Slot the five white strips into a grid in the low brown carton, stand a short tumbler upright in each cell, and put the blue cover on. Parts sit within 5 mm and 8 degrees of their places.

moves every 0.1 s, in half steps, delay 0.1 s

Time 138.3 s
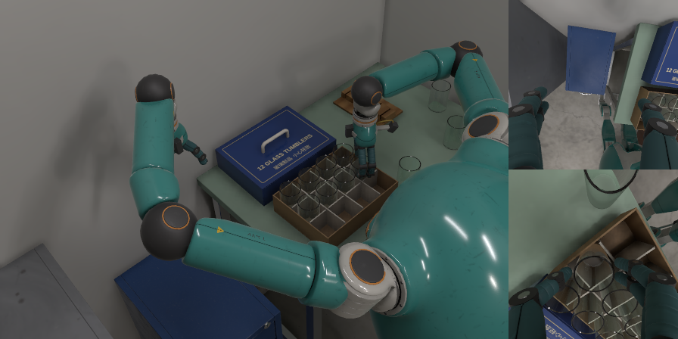C546 R550773509500600499511499401061t500460645i512538647m488539647e615722546 L440726459500600500570500572126t500575645i512426647m488426647e453681387

R504448504
R511432511
R522438524500502500500
R535458537500504500500
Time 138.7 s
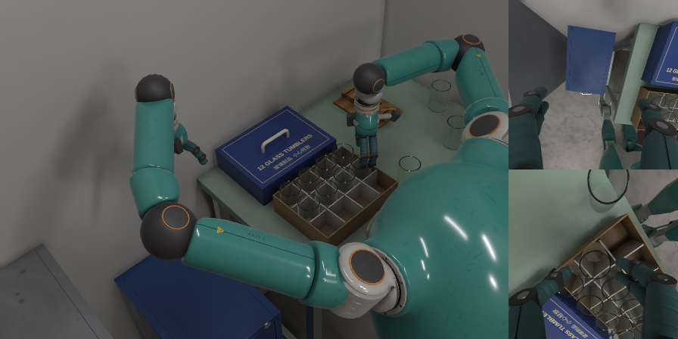C546 R551763511500600500511500401064t500459645i512540647m488540647e616717546 L440726459500600500570500572126t500575645i512426647m488426647e453681387

R552480556500506500500e584462482
R565494571500508500500e603454470
R570500578500508500500
R574502580500508500500
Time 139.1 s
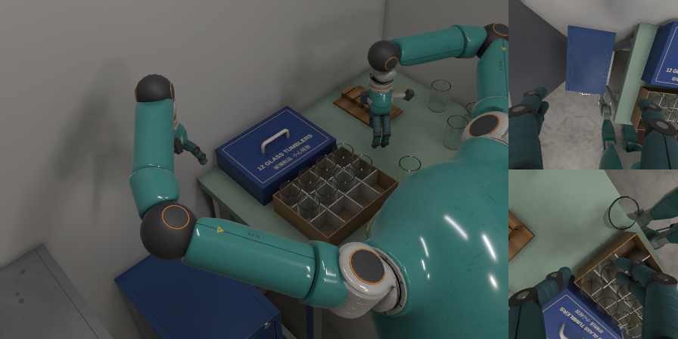C546 R563757525500600500506500400064t500459645i512540647m488540647e639705540 L440726459500600500570500572126t500575645i512426647m488426647e454679386

R574502580500508500500
R572498582502508500500
R574498582502508500500
R574500580500508500500
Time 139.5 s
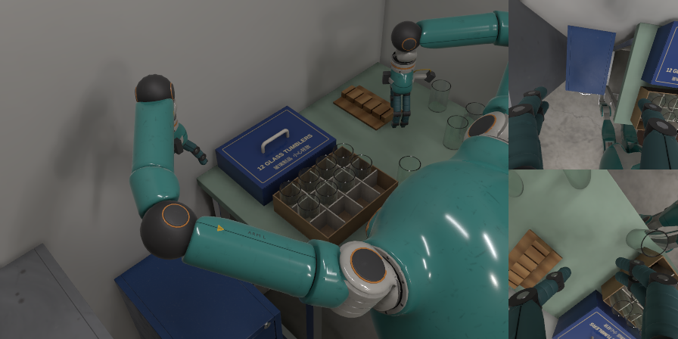C546 R577757541500600499500499400064t500459645i512540647m488540647e652696531 L440726459500600500570500572126t500575645i512426647m488426647e453680387

R574500580500508500500
R572500582502508500500e518478471
R572500582502508500500
R574500580502508500500
